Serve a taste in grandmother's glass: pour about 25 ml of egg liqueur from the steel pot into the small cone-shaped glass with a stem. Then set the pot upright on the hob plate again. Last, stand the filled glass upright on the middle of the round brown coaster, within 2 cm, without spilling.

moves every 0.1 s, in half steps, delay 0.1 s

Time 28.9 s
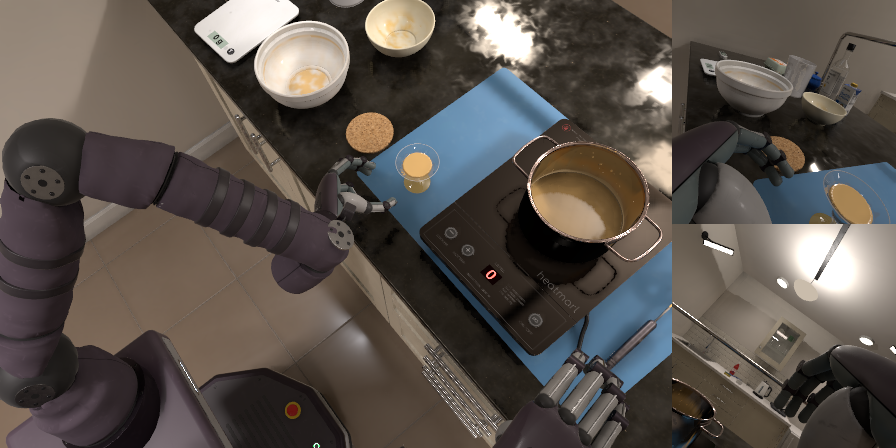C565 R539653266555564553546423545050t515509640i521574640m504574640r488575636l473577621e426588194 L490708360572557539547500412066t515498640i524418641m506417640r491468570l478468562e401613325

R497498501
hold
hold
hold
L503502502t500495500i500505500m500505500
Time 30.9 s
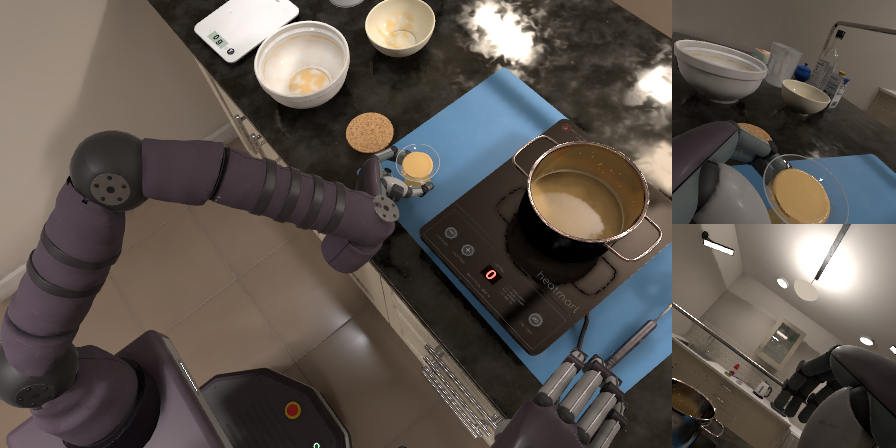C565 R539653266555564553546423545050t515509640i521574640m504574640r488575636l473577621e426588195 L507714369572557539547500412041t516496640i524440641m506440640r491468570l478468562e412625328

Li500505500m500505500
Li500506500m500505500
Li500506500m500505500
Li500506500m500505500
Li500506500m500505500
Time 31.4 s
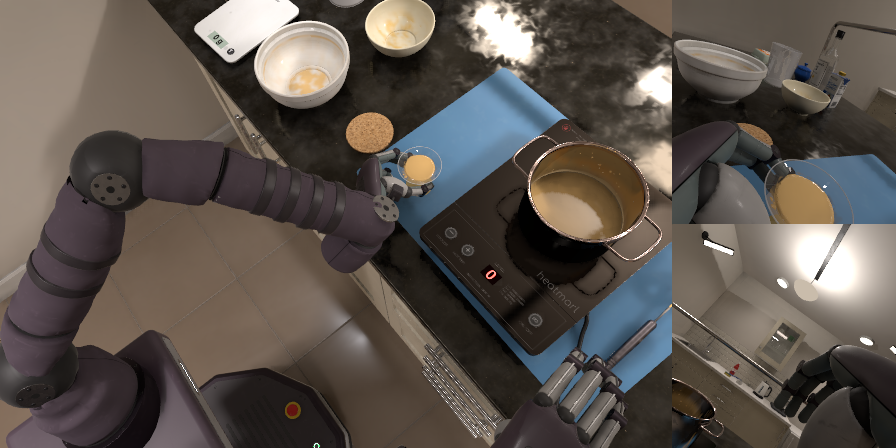C565 R539653266555564553546423545050t515509640i521574640m504574640r488575636l473577621e426588195 L507714369572557539547500412033t516496640i524448641m506447640r491468570l478468562e412625328

Li500505499m500505500
Lt500497500i499502499m500500499
Lt500494500i499502499m500501499r500499497l500500498
Lr500500496l500499497
Lt500496500i500502500r500500496
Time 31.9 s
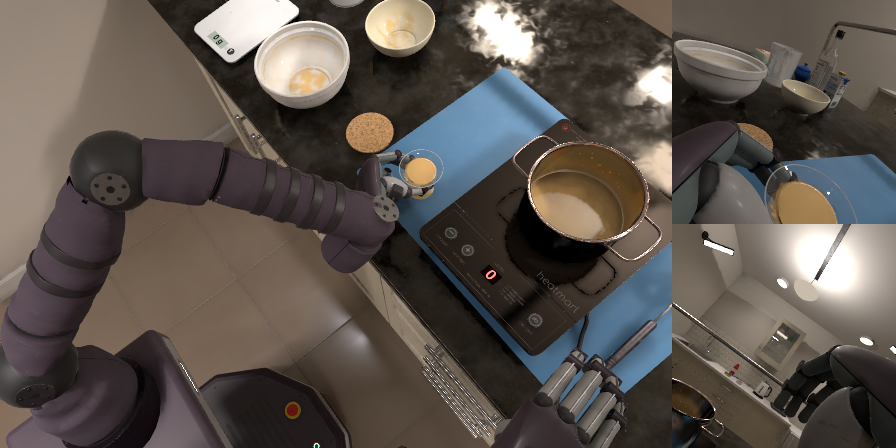C565 R539653266555564553546423545050t515509640i521574640m504574640r488575636l473577621e426588195 L507714369572557539547500412026t515493640i524453640m506452640r491468570l478468562e412625328

Lt500496500i499504499m500502500r500499497l500499497
Lt500496500i499505499m500503500r500499497
Lt500495499i499506498m500504500r500499498
Lt500494500i499506499m500504500
hold
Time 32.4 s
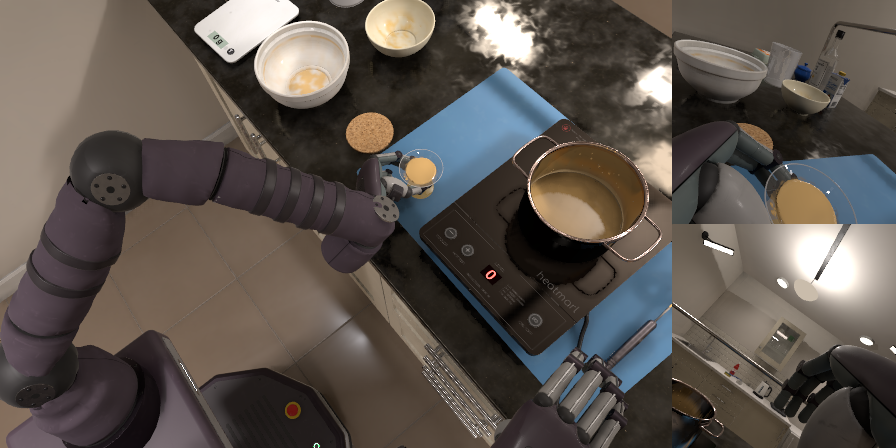C565 R539653266555564553546423545050t515509640i521574640m504574640r488575636l473577621e426588195 L507714369572557539547500412020t515490640i524455641m506456640r491467564l478467557e412625328

Lt501496500
hold
L498494499
L498490499
L496484502500498500500
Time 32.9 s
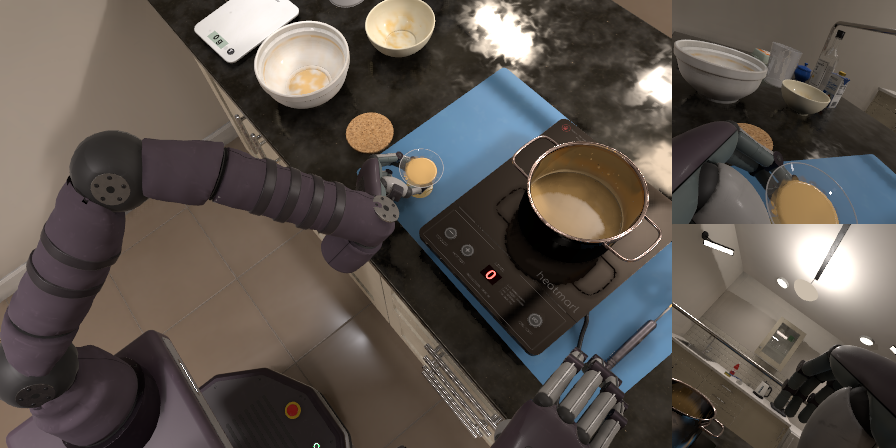C565 R539653266555564553546423545050t515509640i521574640m504574640r488575636l473577621e426588195 L507714369572557539547500412018t515489640i524456642m506458640r491466564l478467557e412625327

L493476507i498506498l500500499
L487470518500496500500
L479466527500492500500
L467468538500486500500
L458470552500482500500
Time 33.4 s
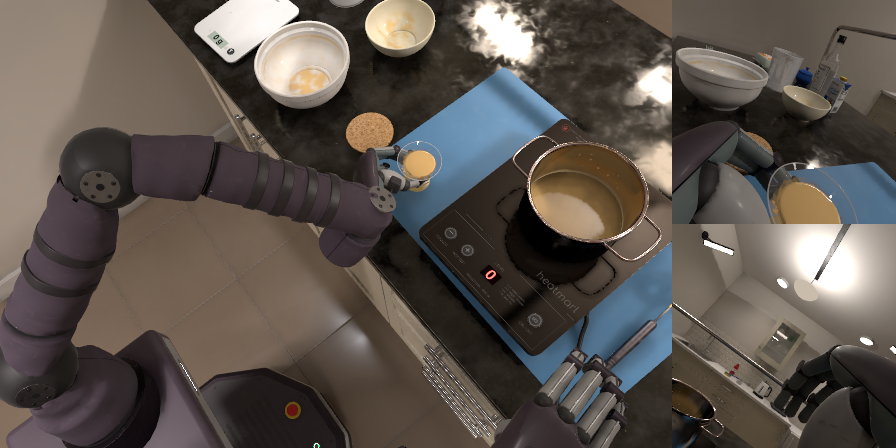C565 R539653266555564553546423545050t515509640i521574640m504574640r488575636l473577621e426588195 L506710372571558540549500413018t515490640i524457642m506458640r491466564l478467557e410623328

L450478561500476500500
L448484569500472500500
L444492571500468500500
L443498573500468500500
L446502568500470500500
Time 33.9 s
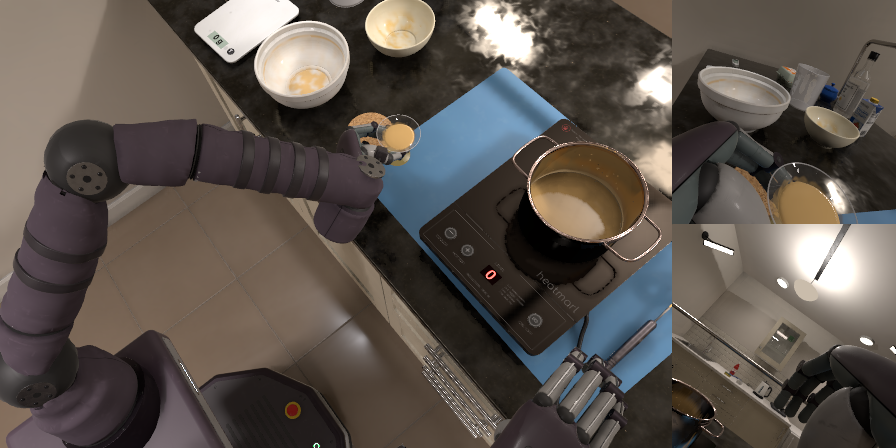C565 R539653266555564553546423545050t515509640i521574640m504574640r488575636l473577621e426588195 L496705385563558552563500422018t515490640i524457642m506458640r491466564l478467557e406622330

L452506562500474500500
L459508550500480500500
L469508539500486500500
L478506524
L486504515
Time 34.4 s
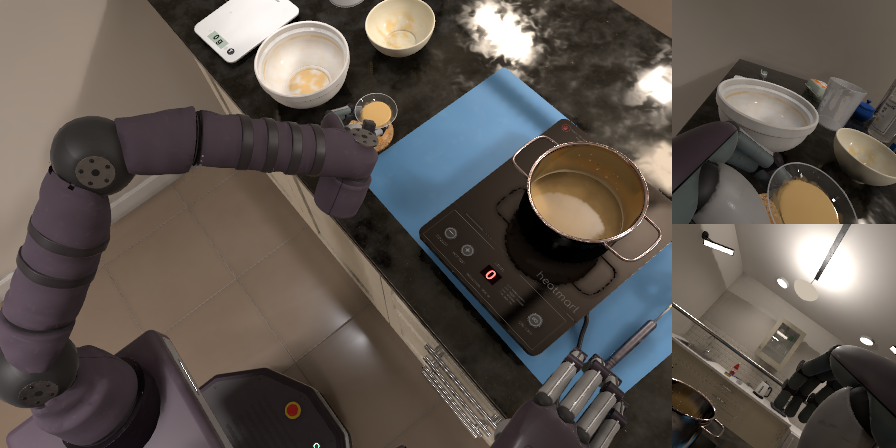C565 R539653266555564553546423545050t515509640i521574640m504574640r488575636l473577621e426588195 L487707398553558562576500435018t515490640i524457642m506458640r491466564l478467557e406624333

L493502507t502495499i498505497m500499500
hold
hold
hold
hold
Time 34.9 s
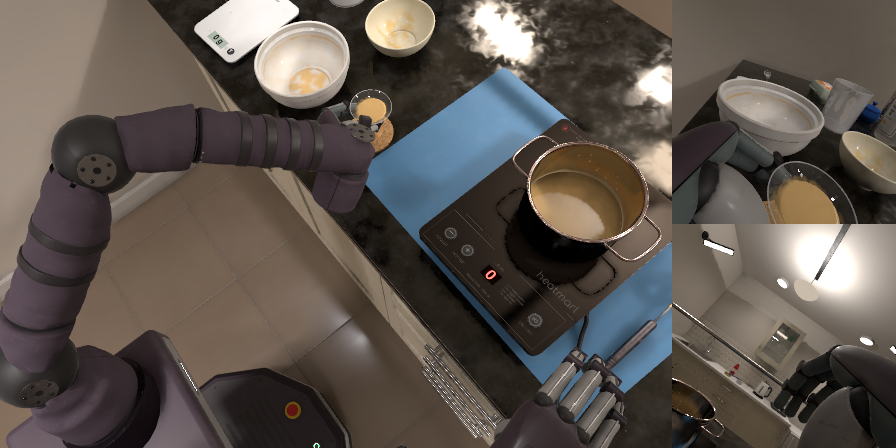C565 R539653266555564553546423545050t515509640i521574640m504574640r488575636l473577621e426588195 L485708400553558563577500436017t515488640i524456642m506457640r491466564l478467557e405625334

hold
hold
L496500502500500496500
L492506505500500493500
L488512509500500488500
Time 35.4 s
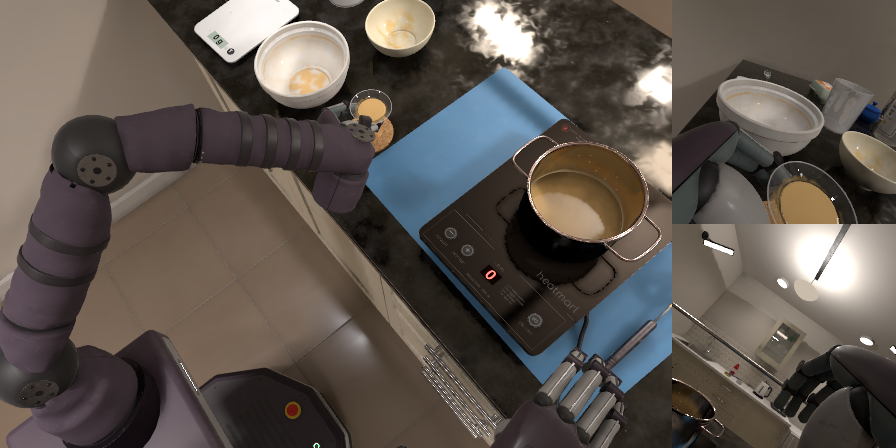C565 R539653266555564553546423545050t515509640i521574640m504574640r488575636l473577621e426588195 L485708400553557563577499436017t515488640i524456642m506457640r491466564l478467557e405625334

L486518510498500487500
L489520510500500488500
L491518506
L496516502
L497514501
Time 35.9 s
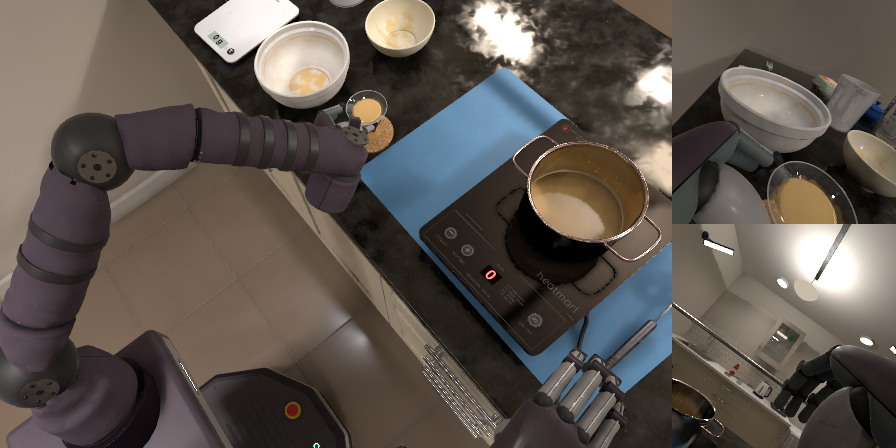C565 R539653266555564553546423545050t515509640i521574640m504574640r488575636l473577621e426588195 L483711402557553563576494436017t516488640i524456642m506457640r491466564l478467557e404626335

L498512499e502512508
L498508499
hold
hold
hold
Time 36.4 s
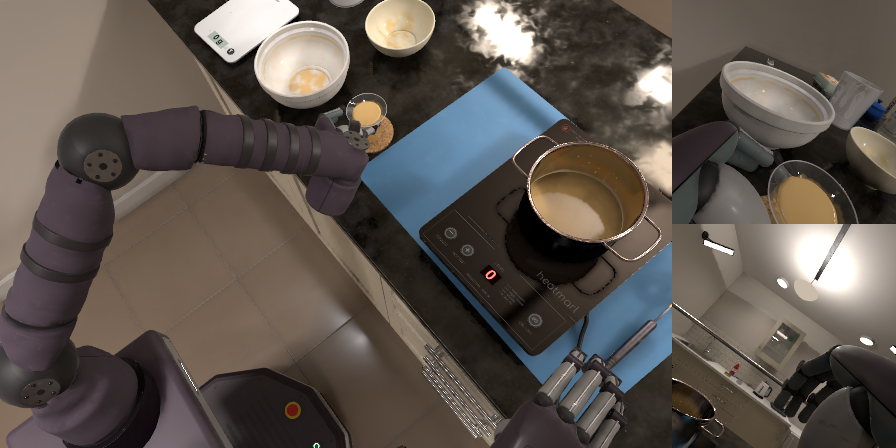C565 R539653266555564553546423545050t515509640i521574640m504574640r488575636l473577621e426589195 L483714402557553563576494436016t516488639i524456641m506457640r491466564l478467557e405627336

Lt499497500
hold
hold
hold
hold
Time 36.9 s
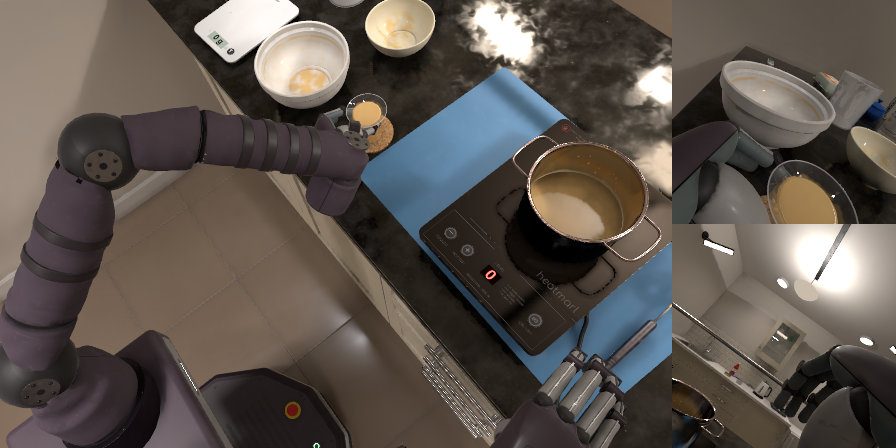C565 R539653266555564553546423545050t515509640i521574640m504574640r488575636l473577621e426589195 L483714402557553563576494436016t515488640i523458641m506457640r491466564l478467557e405627336

hold
Lt500499500i500499501
Lt500501500i500499500m500499500
Li500499500
Lt500501500i500499500m500499500
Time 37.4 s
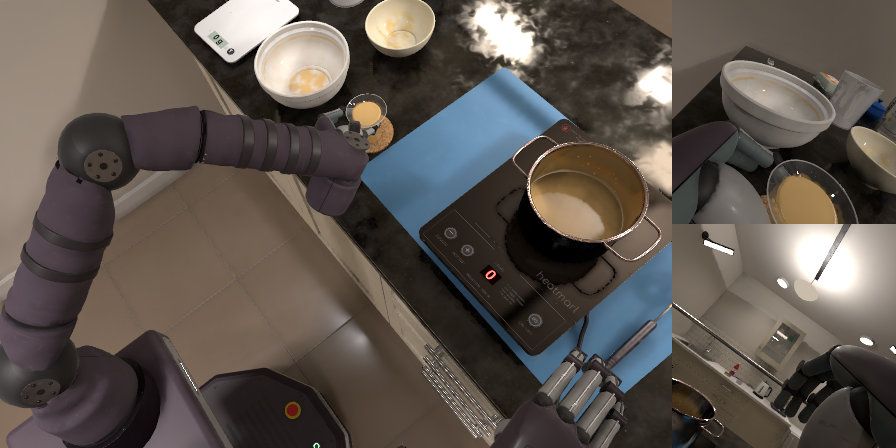C565 R539653266555564553546423545050t515509640i521574640m504574640r488575636l473577621e426589195 L483714402557553563576494436017t515488640i523457642m506457640r491466564l478467557e405627336

Lt500501500i500499500m500499500
Lt500501500i500499500m500499500
Lt500501500i500499500m500499500
Lt500501500i500499500m500499500
Li500499500m500499500
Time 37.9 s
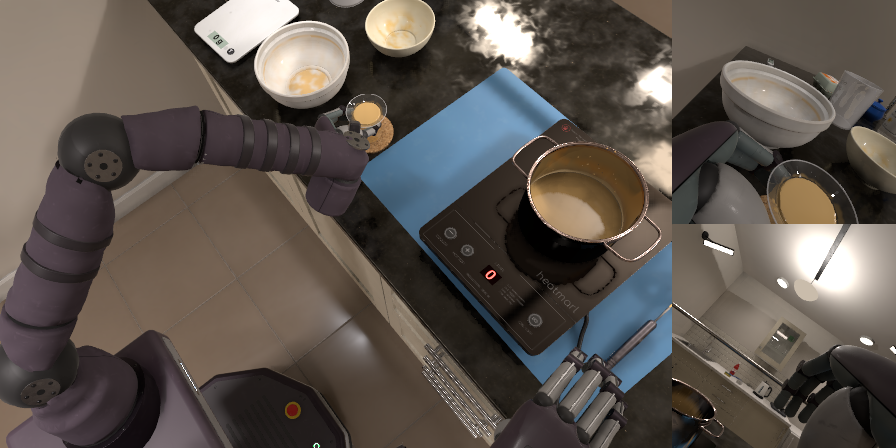C565 R539653266555564553546423545050t515509640i521574640m504574640r488575636l473577621e426589195 L483714402557553563576494436020t515490640i523455641m506455640r491466564l478467557e405627336

Lt499501500i500499500m500499500
Lt499501500i500499500m500499500
Li500499500m500499500
Lt500501500i500499500m500499500
Lt500501500i500499500m500499500
